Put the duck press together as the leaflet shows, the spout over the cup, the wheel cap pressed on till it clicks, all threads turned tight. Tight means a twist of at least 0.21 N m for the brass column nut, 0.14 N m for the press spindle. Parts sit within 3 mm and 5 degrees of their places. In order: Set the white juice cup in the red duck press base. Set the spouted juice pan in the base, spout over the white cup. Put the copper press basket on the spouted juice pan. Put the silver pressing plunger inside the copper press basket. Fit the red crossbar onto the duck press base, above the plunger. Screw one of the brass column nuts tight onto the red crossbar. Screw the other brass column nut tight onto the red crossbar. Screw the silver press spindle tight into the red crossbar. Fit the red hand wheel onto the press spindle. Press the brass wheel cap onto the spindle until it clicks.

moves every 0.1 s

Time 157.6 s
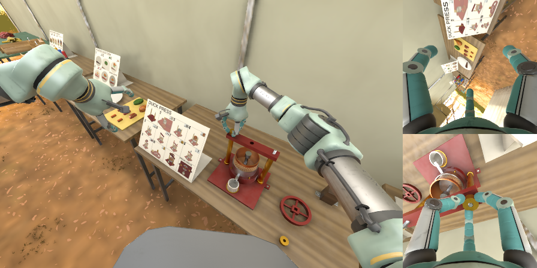C544 R535618376500600500500500600024t500481646i519507646m481509646e568565313 L426571355489575566514567427130t500574647i563464647m437464647e370538286 E506544

Ri480498492m516488491
hold
Ri480499491m517488490
Rt500509496i485498494m512491494
Rt500503499i496500499m504497499
Rt500499500i501500500m499500500
Rt500498500i502501500m498501500
R501499498t500497500i503502500m497502500
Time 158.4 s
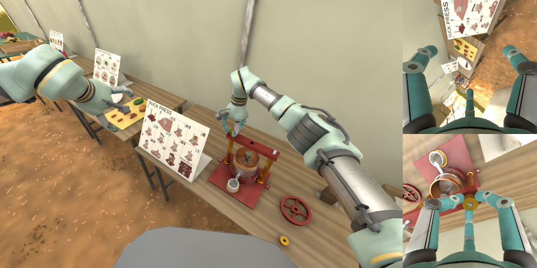C544 R535618376500600500501500600028t500479646i521508646m479509646e567564313 L426571355489575566514567427130t500574647i563464647m437464647e370538286 E506544

Rt500496500i503503500m496502500
Rt500493500i504505500m496504500
Rt500495500i503505500
Rm499503500
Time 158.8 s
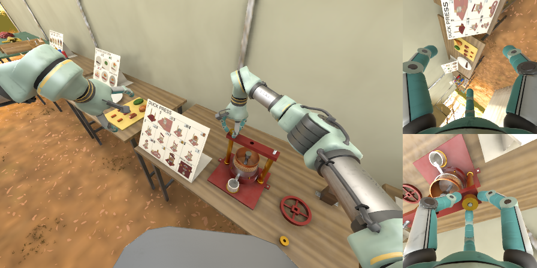C544 R535618376500600500501500600039t500472646i524512646m475513646e567564313 L426571355489575566514567427130t500574647i563464647m437464647e370538286 E506544

Rt500499500
Ri500501500
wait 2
R501498498500477501500
R501498498500454501500
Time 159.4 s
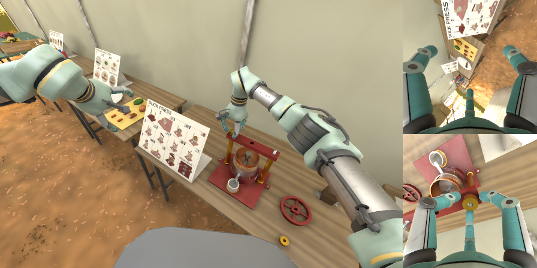C544 R535618376500600500497500600041t500471646i525514646m475514646e568564313 L426571355489575566514567427130t500574647i563464647m437464647e370538286 E506544

R501498498500435500500
R501498498500431500500
R501499498500430500500
R501498498500430500500
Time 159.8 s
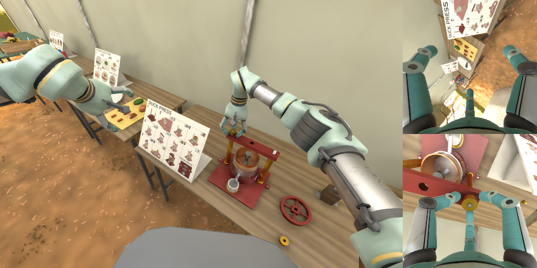C544 R535618376500600499427500568041t500471646i525514646m475514646e568561313 L426571355489575566514567427130t500574647i563464647m437464647e370538286 E506544

R501499498500430500500
R501499498500434501500t500504500i497498500m503498500
R501498498500454501500t500511500i491495500m509495500
Rt500504499i495497499m505497499
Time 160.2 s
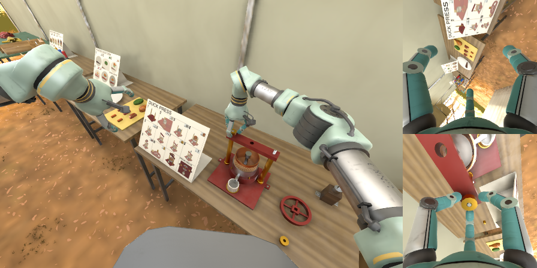C544 R535618376500600499400500499034t500475646i522513646m478513646e569558314 L426571355489575566514567427130t500574647i563464647m437464647e370538286 E506544

Rt500502500i498499500m502499500
R501499498500504500500t500502500i499500500m501499500
R501499498500524500500t500508498i492496497m509495497
R501499498500546500500t500513495i485492493m516491493
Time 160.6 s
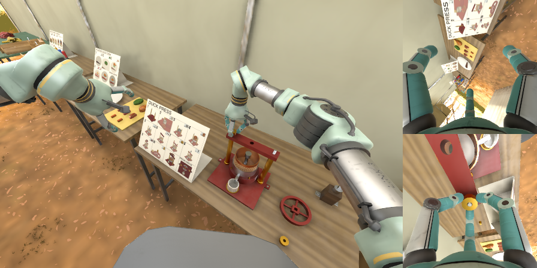C544 R535618376500600499400500500027t500478647i519511646m481511646e569558314 L426571355489575566514567427130t500574647i563464647m437464647e370538286 E506544

R500499498500562500500t500511495i487493494m513492493e493510500
R501499498500568500500i487496494m511490494
R501498498500570500500t500511495i483499493m511486492
R501498498500567500500t500513494i481499492m509482492
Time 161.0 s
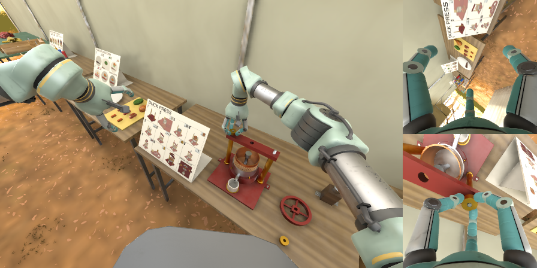C544 R534618376499600499427500569024t500479646i517507645m487517645e568561314 L426571355489575566514567427130t500574647i563464647m437464647e370538286 E506544

R502498498501548499500t500515493i483497493m509478491
R504498498501526499500t500515493i485499494m508475491
Ri486502495m505472491
Rt500516493i487504496
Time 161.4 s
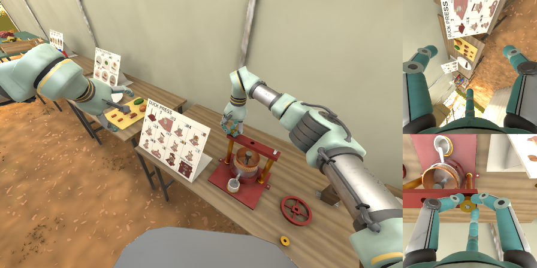C544 R534618376500600500461500592022t500479646i514503643m489519645e568562313 L426571355489575566514567427130t500574647i563464647m437464647e371538286 E506544

R507498499500501500500i488506496
hold
hold
Rt500515493i495496497m506472490
